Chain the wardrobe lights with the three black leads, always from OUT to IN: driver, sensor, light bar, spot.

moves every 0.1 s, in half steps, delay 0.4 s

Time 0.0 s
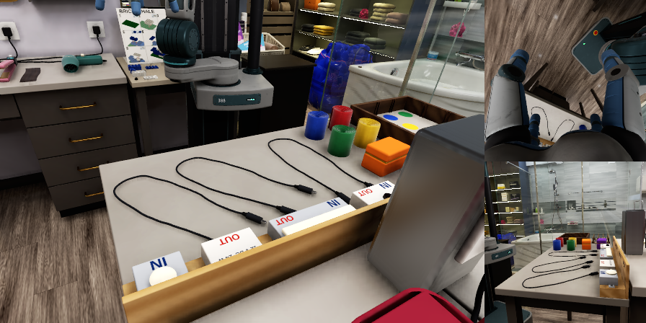C531 R435517468500600500597500524160t500407658i593500658m500593658r407500658e456480531

hold
R500494500
R500480500e500482500
R500464500e500464500
R500454500e500456500
R500450500e499458497
R500456500e499458497
R500460500e500458500
R500464500e501458503
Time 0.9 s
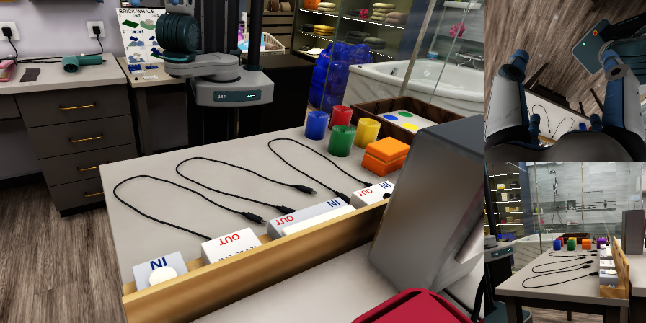C531 R435511468500600500597500524160t500407658i593500658m500593658r407500658e456476531

R500474500e502464505
hold
hold
hold
hold
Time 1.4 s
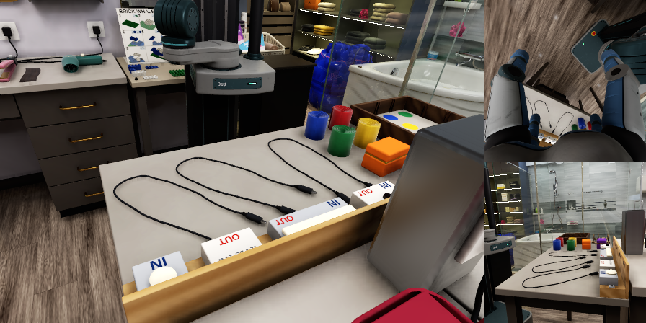C531 R435500468500600500597500524160t500407658i593500658m500593658r407500658e456465530

hold
R515506494500498500500t500509500i491500500m500491500r509500500
R532516488500496500500t500512500i488500500m500488500r512500500
R548524484500492500500t500511500i489500500m500489500r511500500
R562528480500490500500t500511499i490500499m500490499r510500499
R574534475500488500500t500511500i489500500m500489500r511500500
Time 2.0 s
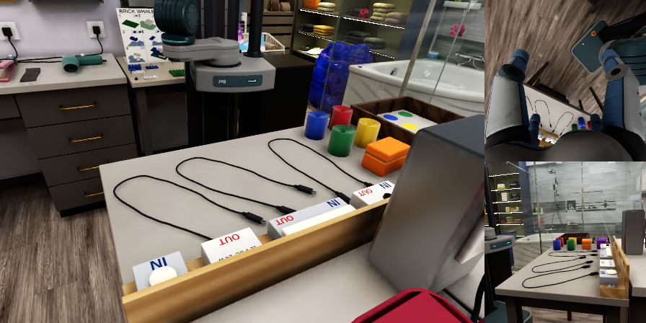C531 R435499468500600500597500524160t500407658i593500658m500593658r407500658e456462531

R584540469500488500500t500511500i489500500m500489500r511500500
R588544469500488500500t500512500i489500500m500489500r511500500
R590544470499486497500t500511500i489500500m500489500r511500500
R588542469499486497500t500511500i489500500m500489500r511500500
R588542469498486499500t500512500i489500500m500489500r511500500
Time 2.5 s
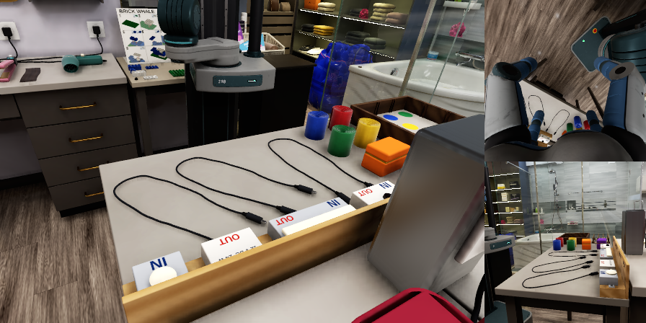C531 R449506463499600500595501531133t500425657i577500658m500577658r423500658e457464531

R588542469498486499500t500512500i489500500m500489500r511500500
R588542469500488500500t500512500i488500500m500488500r512500500
R590542470500488500500t500512500i488500500m500488500r512500500
R590544470498486499500t500512500i488500500m500488500r512500500
R588544469498486499500t500513500i487500500m500487500r513500500
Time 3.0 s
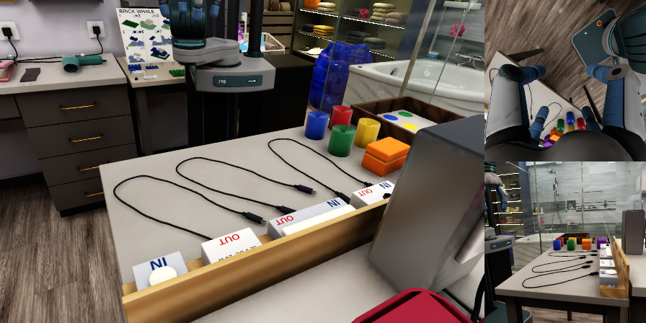C531 R473518455500600500590500543099t500442658i561500658m500561658r439500658e458464524

R589542468498486499500t500513500i487500500m500487500r513500500
R589542468499486497500t500512500i487500500m500487500r513500500
R588542469499488497500t500506500i487500500m500487500r513500500
R587542468498488499500t500502499i497500499m500497499r503500499
R588544467498486499500t500510496i486500494m500486494r514500494
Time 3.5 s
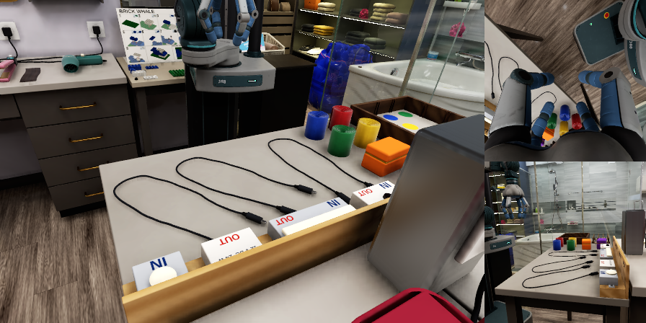C531 R497530447499600500584501554063t500462658i544500658m500544658r456500658e464461510

R589544468499486497500t500502500i496500500m500496500r504500500
R588542469499486497500t500507497i486500495m500486495r514500495
R584540469498488499500t500513493i477500489m500477489r523500489
R581540470498488499500t500497502i503500502m500503502r497500502
R572536474499488497500
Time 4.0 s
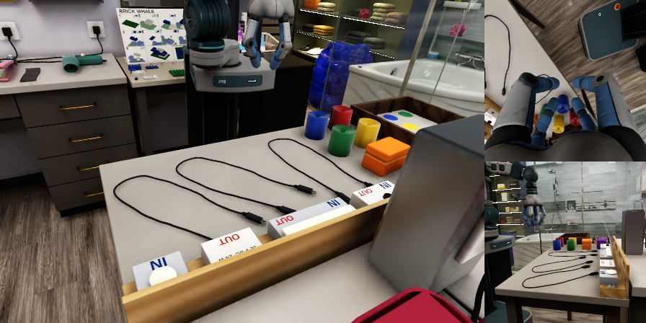C531 R521542438499600500577501564036t500474657i529500657m500529657r471500657e480460494

R561530477499490497500t500490505
R548522479498494499500
R539518483500494500500t500499500
R529514489
R518510492498498499500
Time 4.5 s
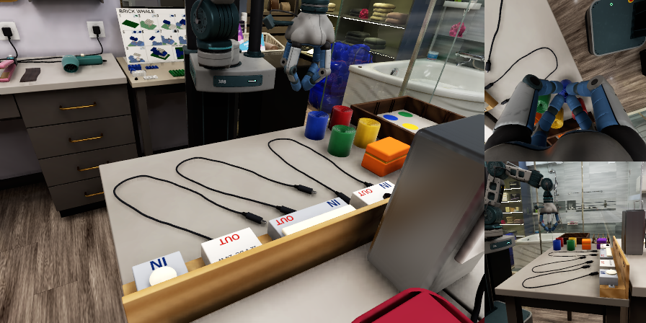C531 R544553431499600500569500573022t500478656i519500655m500519655r481500655e498464481

R508504498
hold
R500500500
hold
B501500499
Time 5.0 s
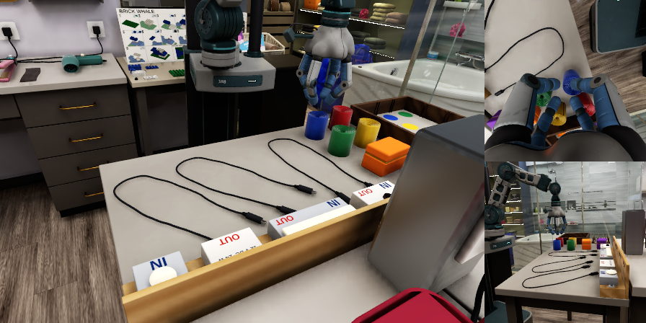C531 R554558427499600500565500576032t500474658i526500658m500526658r474500658e507467475

B507500492
B518500479
B531499464
R497502494 B542498450
B550497441
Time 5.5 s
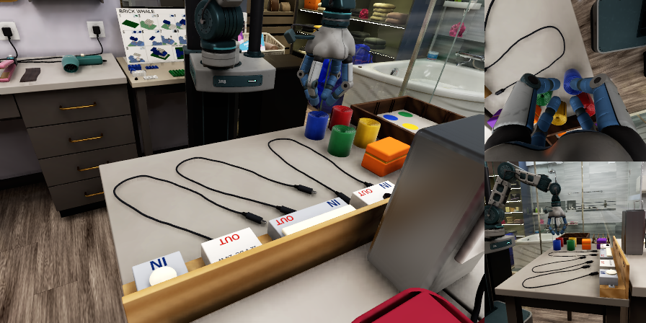C531 R554558426500600500565501576032t500474658i526500658m500526658r474500658e507467475

B556497435
B560496432
B561496431
B559496434
B553497441
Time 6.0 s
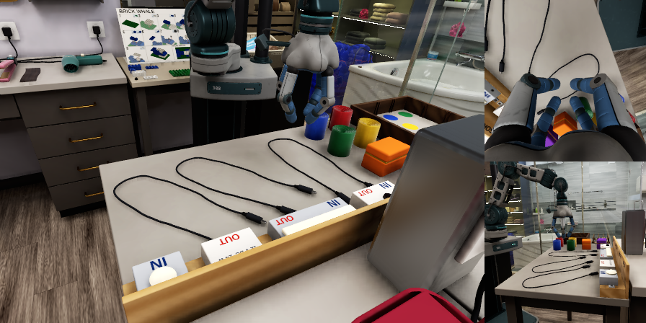C531 R534558394500600499578501563032t500474658i526500658m500526658r474500658e498467454

B545498449
B536498460
B525499473
B512499488
R507498504
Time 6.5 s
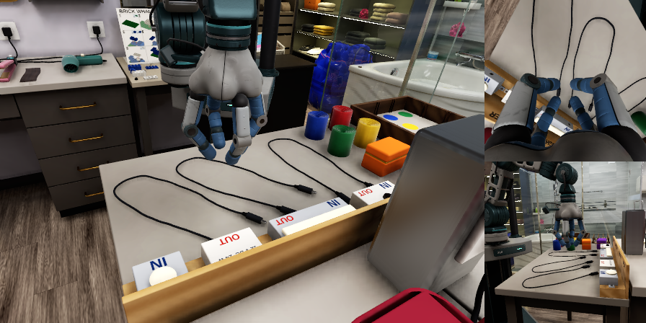C531 R495558354500600500591500541032t500474658i526500658m500526658r474500658e475467421

hold
R500500500500500500500
hold
hold
hold
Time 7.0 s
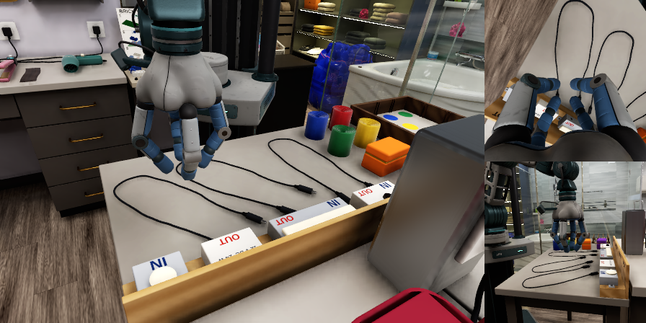C531 R484558345500600500594500535032t500474658i526500658m500526658r474500658e466467410

hold
R505512491
R513526482
R517538473500498500500
R519542470
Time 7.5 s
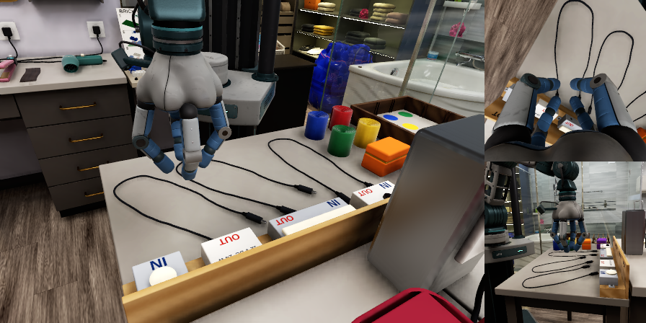C531 R484558345500600500594500535032t500474658i526500658m500526658r474500658e466467410

R518540471500498500500
R518534476
R512524484
R506514490
R503506495
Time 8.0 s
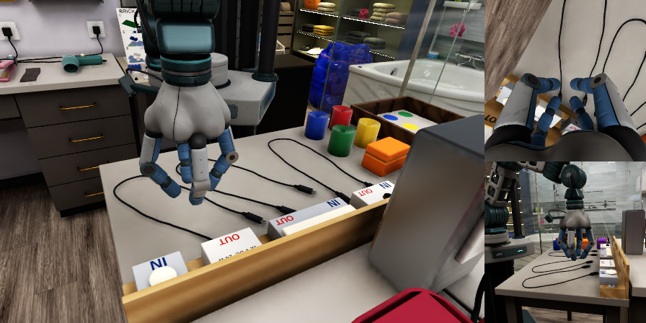C531 R487565340500600500593500536032t500474658i526500658m500526658r474500658e469471403

hold
R500500500
hold
hold
R492516502500504500500t500502499i496500499m500496499r504500499
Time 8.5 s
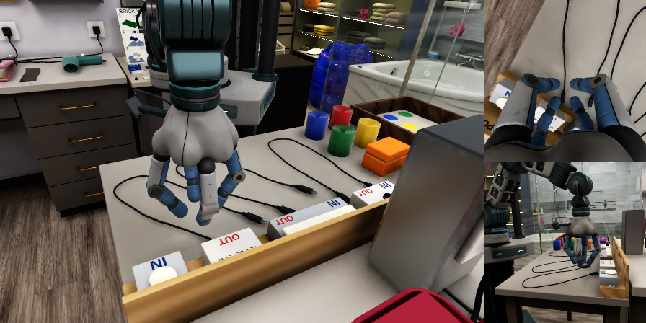C531 R490571336500600500593500536032t500474658i526500658m500526658r474500658e472475398

R485530506498508499500t500506497i490500496m500490496r510500496
R483540506498510499500t500503499i496500498m500496498r504500498
R485542506500508500500t500506498i491500496m500491496r509500496
R489538503500504500500t500508497i488500495m500488495r512500495
R495528502500502500500t500507497i489500495m500489495r511500495
R497518501t500494503i509500504m500509504r491500504
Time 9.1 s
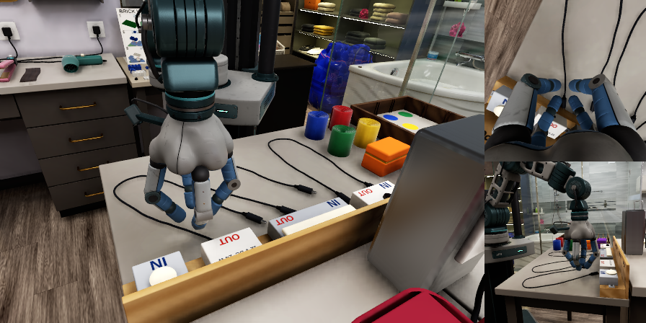C531 R488575336500600500594500533023t500478656i520500656m500520656r480500656e471475398

R500512500
hold
R500502500
hold
Rt500498501
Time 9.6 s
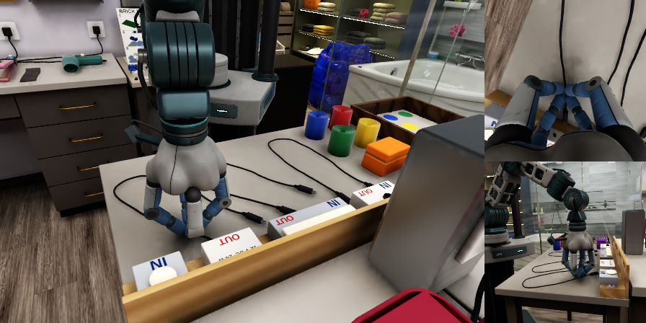C531 R486583337500600500595500530010t500484654i513500652m500513653r487500652e471478395

hold
Ri502500501m500502501r498500501
Rt500503501i497500501m500497501r504500501
Rt500504500i496500500m500496500
R500502500t500505500i495500500m500495500r505500500
Rt500506500i495500500m500494500r506500500
Rt500505500i495500500m500495500r506500500
Rt500505500i495500500m500495500r506500500
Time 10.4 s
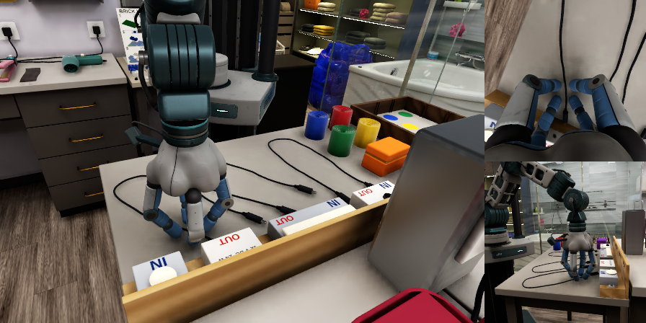C531 R486583337500600500595500530025t500478658i522500658m500522658r478500658e471478395

Rt500506500i495500500m500495500r506500500
Rt500505500i495500500m500495500r506500500
Rt500505500i495500500m500495500r506500500
Rt500506500i494500500m500494500r506500500
Rt500507499i494500499m500494499r507500499
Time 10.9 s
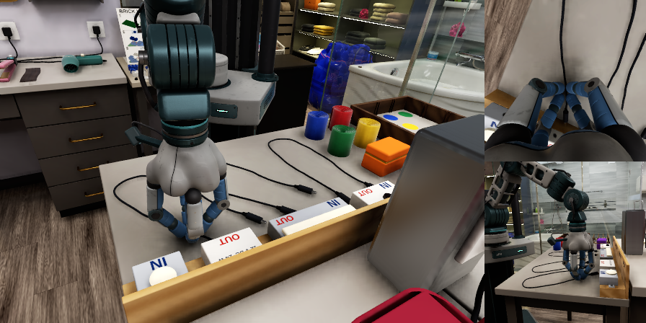C531 R486583337500600499595500530010t500486658i515500658m500515658r486500658e471478395

Rt500508499i492500499m500492499r508500499
Rt500509498i491500498m500491498r510500498
Ri490500498m500490498
Rt500514493i484500492m500484492r517500491
Rt500527483i464500476m500465476r537500475
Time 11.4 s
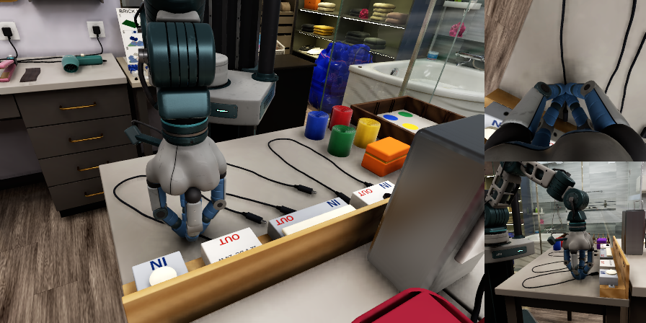C531 R486583337500600499595500530002t500490660i512500659m500511659r489500660e471478395

Rt500538472i451500456m500451456r551500455
Rt500540468i448500450m500449450r553500449
R497508505t500539469m500450451
R485508510i449500451
R470508513
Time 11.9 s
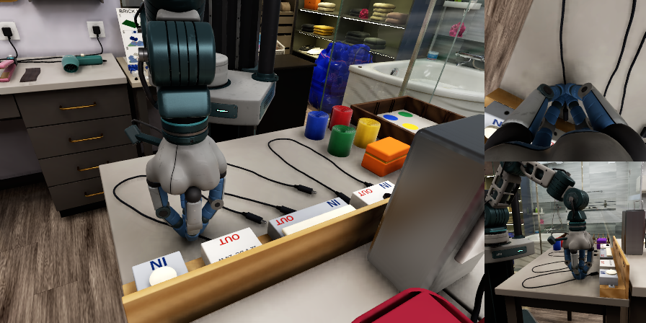C531 R486583337500600499595500530000t500492660i510500661m500509660r490500661e471478395

R457508515
R453506517
R451506518
R452506519
R456506517
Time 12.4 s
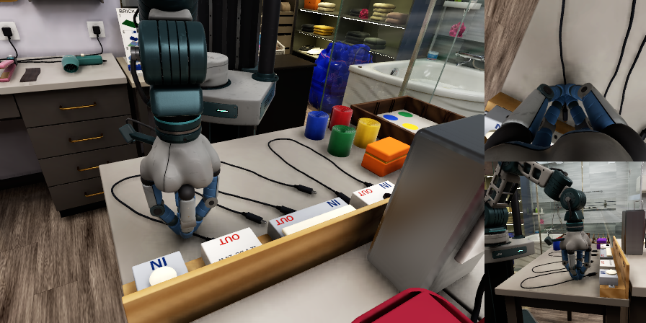C531 R483583338500600499595500530000t500492660i509500660m500508660r491500661e469477396

R460506514
R471506511
R479506509t500537471i450500452m500451453r551500452
Rt500527479i461500466m500462467r541500465
Rt500504494i487500488m500488488r514500487
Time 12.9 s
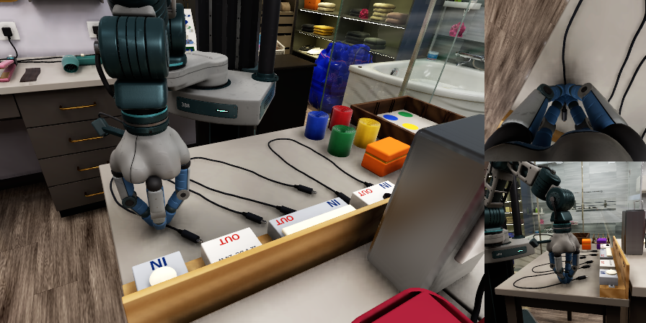C531 R472583342501600499595500530000t500492660i509500660m500508660r491500661e463475400

Rt500490498i507500497m500509497r492500496
Rt500489499i510500499m500511499r490500498
Rt500491500i508500500m500509500
R500500500t500494500
Ri503500500
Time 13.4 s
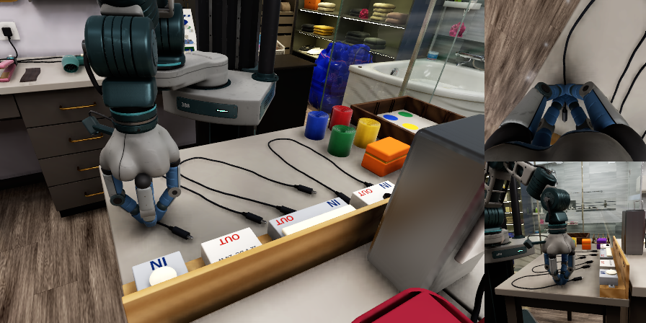C531 R468583343500600499595500530000t500491658i510500658m500510658r490500659e460474401

Ri503500500
hold
Rt500501500i501500500
hold
Ri499500500
R500498500r498500500
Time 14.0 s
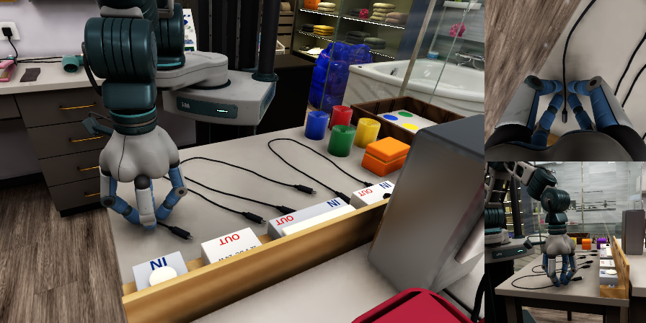C531 R468584344500600500595500530020t500480657i520500657m500519657r481500657e460474400

R500490500
R500478500t500494500i506500500m500506500r493500500
R500466500t500493500m500507500
R503458502
R524456507r498500500
R549460511m500501500
R577472518
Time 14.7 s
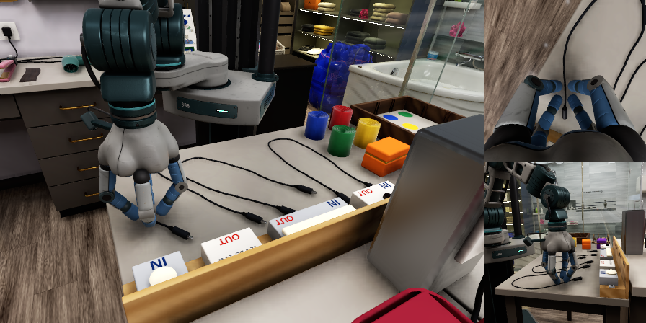C531 R468580344500600500595500530025t500478657i522500657m500522657r477500657e460474402

R593486522
R598492525500498500500
R600494526
R596492524
R591494521
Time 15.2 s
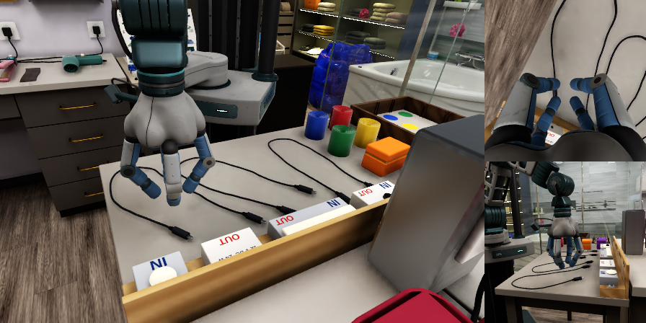C531 R480571346500600500595500530033t500474657i526500657m500526657r474500658e464469407

R581496518501498498500
R570500519
R554506514
R541512509
R525516505
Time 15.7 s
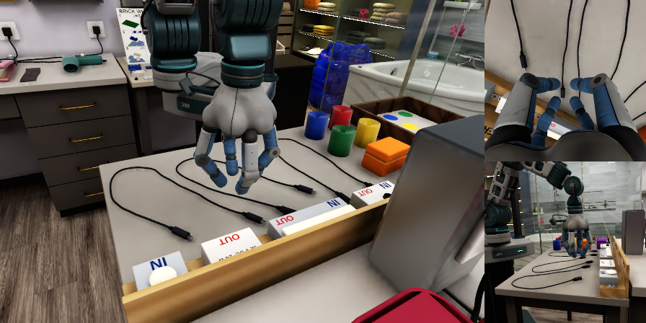C531 R506569353500600499595500531033t500474657i526500657m500526657r474500658e477468409

R510516503
R502512501
hold
R498500499
hold
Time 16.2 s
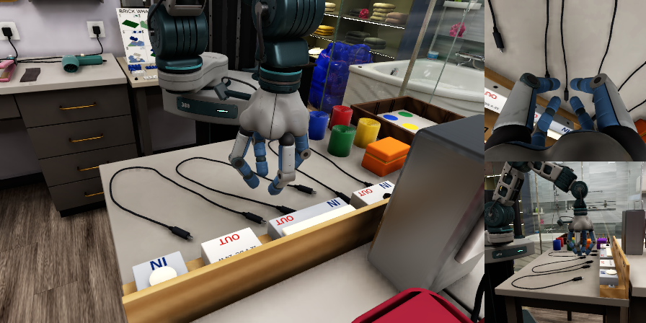C531 R518571356500600500595500531033t500474657i526500657m500526657r474500658e484469408

hold
hold
R501514503r501500500
R501530503500498500500t500505498i492500497m500492497r508500497
R501538503t500502500i498500500m500498500r502500500
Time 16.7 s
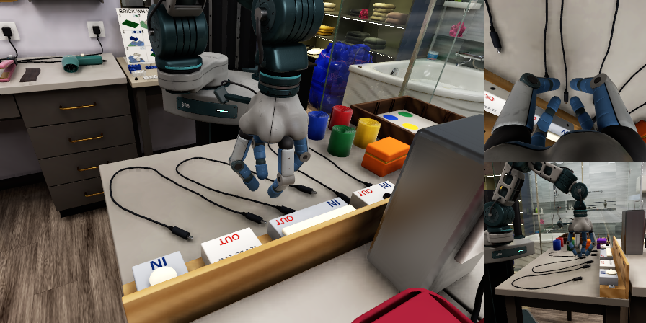C531 R518572356501600500595500531033t500474657i526500657m500526657r474500658e484469408

R499536502t500506498i490500496m500490496r510500496
R499528502t500498501i502500501m500502501r498500501
R499522502t500499501
R500516500r495500502
R499510502
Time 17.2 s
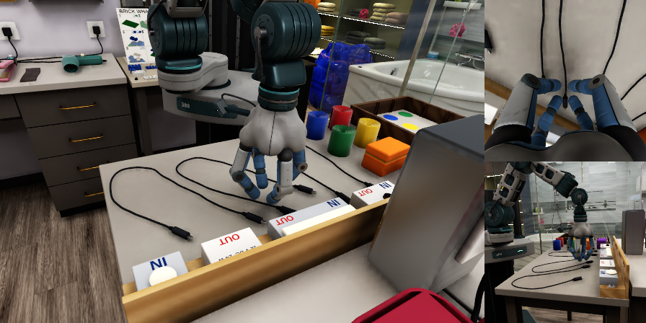C531 R518579356500600500595500532026t500477657i522500656m500522656r478500656e486471406

R500506500m500501501
R500502500
hold
Rt500505500i496500500m500495500r504500500
hold
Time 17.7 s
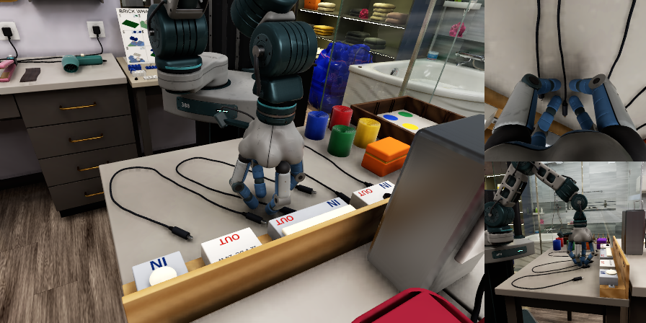C531 R518584356501600500595500532028t500476657i523500657m500524657r477500657e487473403

Rt500505500m500495500r504500500
Rt500505500i496500500m500495500r504500500
Rt500505500i496500500m500495500r504500500
Rt500505500m500495500r504500500
Rt500505500i496500500m500495500r505500500
Rt500505500i496500500m500495500r505500500
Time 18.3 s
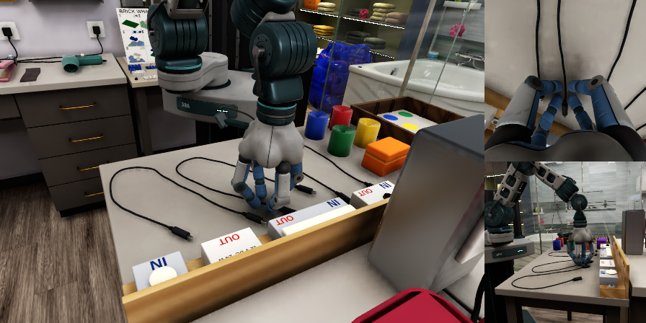C531 R518584356501600500595500532020t500481657i520500657m500520657r480500657e487473403

Rt500505500i496500500m500495500r505500500
Rt500505500i496500500m500495500r505500500
Rt500506500i496500500m500494500r505500500
Rt500506499i495500500m500493499r506500499
Rt500508499i494500500m500492499r508500499
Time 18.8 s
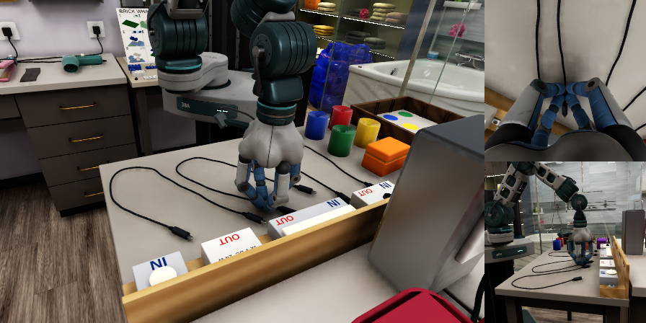C531 R518584356501600500595500532005t500488657i515500657m500513658r486500657e487473403

Ri493500499m500491498r509500498
Ri491500498r510500498
Ri490500498r511500497
Rr509500496
Rt500520489i475500485m500473484r527500484
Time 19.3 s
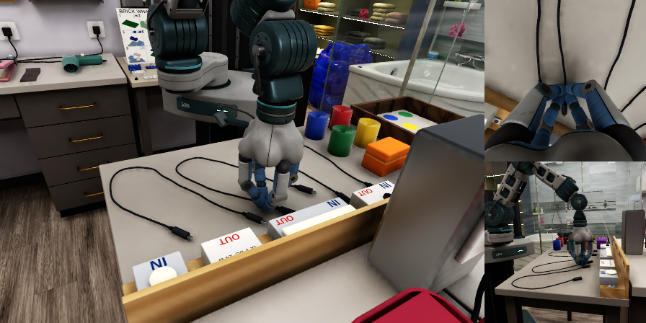C531 R518583356501600500595500532000t500491660i513500659m500510660r488500660e487473404

Rt500532478i458500467m500456466r543500466
Rt500540468i449500450m500447449r553500449
Ri450500451r552500450
R502506508502510501500
R506506515502520501500
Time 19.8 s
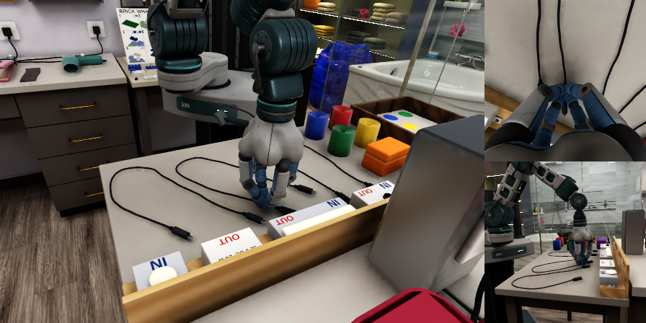C531 R518583356501600500595500532000t500492661i511500661m500509661r489500661e487472404

R508506518500528500500
R511506522500532500500
R512506523502534501500
R512506523502534501500i451500452
R511506522502532501500
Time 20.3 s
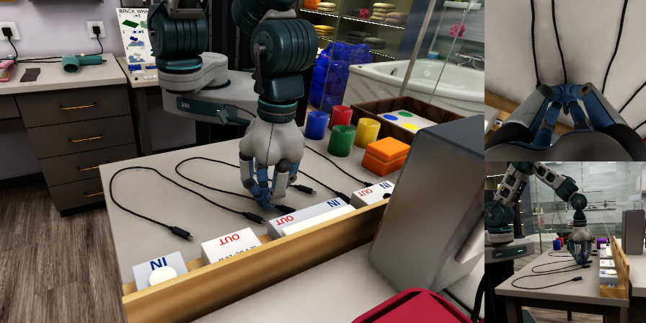C531 R518583357501600500597500525000t500493660i510500660m500508660r490500660e487472404

R510504519502526501500
R508504514503520499500
R504504509503514499500t500537470i451500454m500449451r551500452
R502504505t500526480i462500467m500461466r540500466
R500504504500502500500t500502494i487500487m500487487r514500487
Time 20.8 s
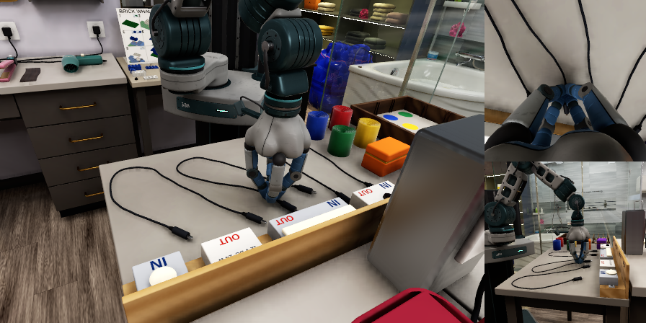C531 R521583362500600499600500495000t500493660i510500660m500508660r490500660e489470407

Rt500489498i507500496m500509496r493500496
Rt500487499i509500499m500512498r490500498
Rt500490500m500512499
Ri505500501m500507501r495500501
Rm500502500
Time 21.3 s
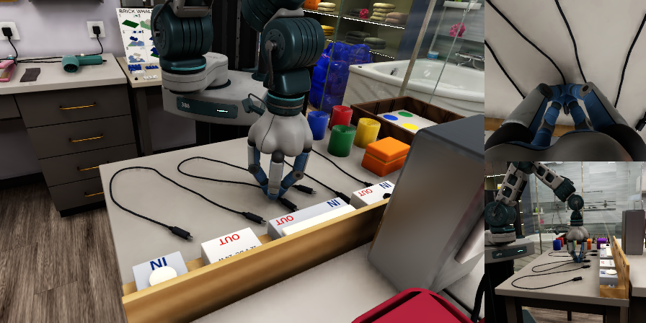C531 R522583364500600500599500484000t500492659i511500659m500508659r489500659e490470408

Rm500500501
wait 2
R500490500
R500476500t500494501i506500500m500506500r494500500
R500460500
R497452496500498500500t500495500
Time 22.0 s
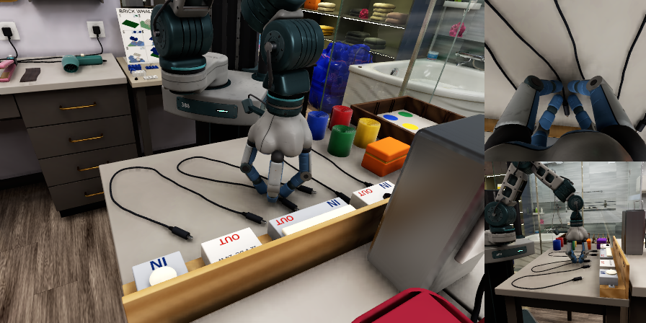C531 R522583365500600500599500484021t500480657i520500657m500520657r480500658e490470408

R482452479500488500500
R464460459500478500500
R450478446502472501500i501500500
R449496444502470501500
R459508450500474500500
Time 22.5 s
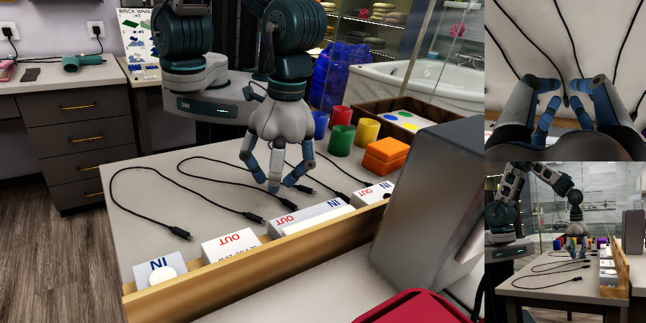C531 R522576364500600499599499485031t500475658i525500657m500525658r475500658e487468411

R471514461498480499500
R487516474497488501500
R501516487499494502500
R505510496
hold
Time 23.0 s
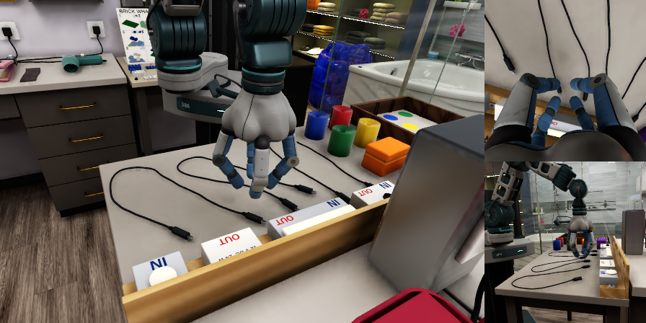C531 R511571351500600501600500508033t500474657i526500658m500526658r474500658e481469406

hold
hold
hold
R499514502500498500500
R499528502500496500500
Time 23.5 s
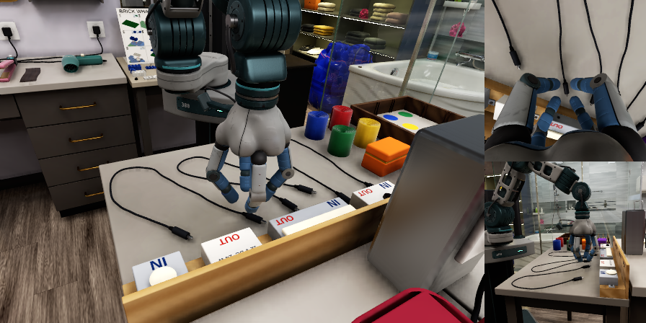C531 R509574348500600500599500515033t500474657i526500658m500526658r474500658e482471403

R502532501500496500500
R502530501
R499524502498498499500
R499518502
R500514500
